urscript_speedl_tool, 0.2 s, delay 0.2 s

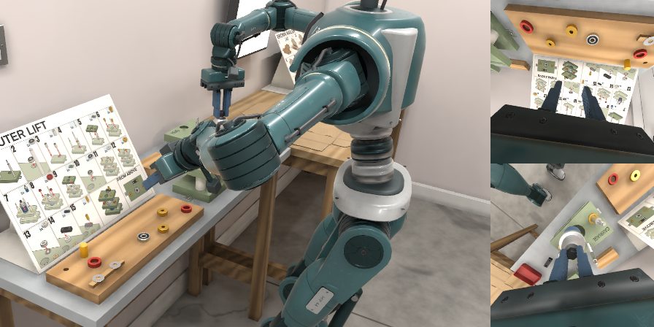R -32 480 1341, 0 100 0, -85 0 -53, 17. L -161 540 1028, -57 70 43, -59 1 -80, 39. Base. Camera 687, 3 43 90, 100 -7 0

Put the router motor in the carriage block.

speedl(in_tool([-0.002, 0.004, 0.000, 0.01, 0.01, -0.02]), a=5) # right
rq_move(254) # right
speedl(in_tool([0.000, 0.000, 0.000, 0.00, 0.00, 0.00]), a=5) # left
rq_move(165) # left
set_base([0.000, 0.000, 0.00])
